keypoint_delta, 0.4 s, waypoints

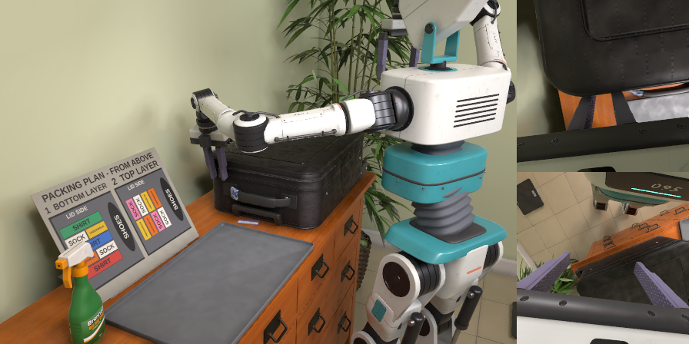R 445 235 1544, 0 100 0, -86 0 -51, 128. L -128 544 1436, 13 98 16, 89 -4 -46, 30. Base. Camera 687, 0 35 94, 100 0 0

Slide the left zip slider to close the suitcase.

L500500500474501513527499486 B500500500
